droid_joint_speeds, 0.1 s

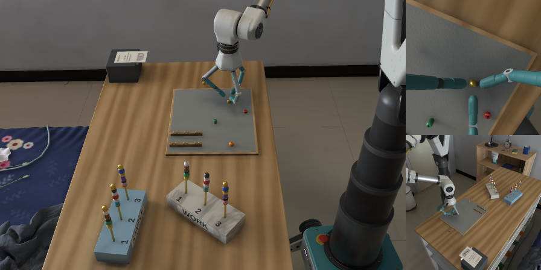R joints 50 74 -87 123 59 -67 -110, 384 -361 812, -1 0 -100, -97 26 1, 23, tips 0 -18 168, 16 9 167, -16 9 168. Torso joints 460. Base. Camera 552 836 1729, -4 -75 -66, -100 9 -4

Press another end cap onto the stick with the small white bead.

[0.00, 0.00, 0.00, 0.00, 0.00, 0.00, 0.00, 0.87, 0.000, 0.000, 0.000, 0.000, 0.000, 0.000, 0.000, 0.000, 0.000, 0.000, 0.000, 0.000, 0.00]
